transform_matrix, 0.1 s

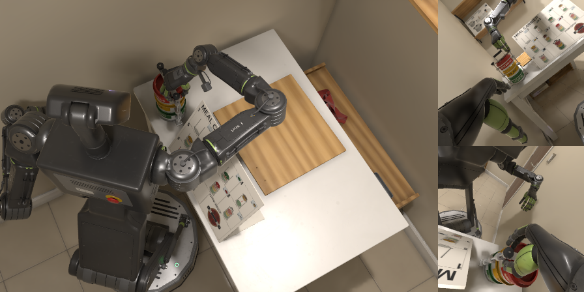R 394 -85 226, 0 1 -100, -47 88 1, 32, tips 14 23 124, 24 70 125, 6 71 125, -10 40 59, -22 40 54. L 233 252 144, 21 -31 -93, -55 75 -37, 96, tips 15 12 123, 21 -106 124, 4 -106 125, -13 -107 122, -28 -104 102. Base. Camera -356 -372 1650, 39 6 -92, 24 -97 4
right matrix: -0.883 -0.468 -0.004 0.394 -0.468 0.883 0.005 -0.085 0.001 0.007 -1.000 0.226; gripper: 0.032; thumb: 0.014 0.023 0.124; index: 0.024 0.070 0.125; middle: 0.006 0.071 0.125; ring: -0.010 0.040 0.059; little: -0.022 0.040 0.054
left matrix: -0.810 -0.546 0.213 0.233 -0.586 0.750 -0.307 0.252 0.008 -0.374 -0.927 0.144; gripper: 0.096; thumb: 0.015 0.012 0.123; index: 0.021 -0.106 0.124; middle: 0.004 -0.106 0.125; ring: -0.013 -0.107 0.122; little: -0.028 -0.104 0.102
base: 0.000 0.000 0.000

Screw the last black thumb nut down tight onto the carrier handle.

right matrix: -0.830 -0.558 -0.005 0.394 -0.558 0.830 0.005 -0.085 0.002 0.007 -1.000 0.225; thumb: 0.015 0.023 0.124; index: 0.024 0.071 0.125; ring: -0.010 0.041 0.062; little: -0.022 0.041 0.058
left matrix: -0.810 -0.546 0.212 0.234 -0.586 0.750 -0.307 0.252 0.008 -0.373 -0.928 0.144
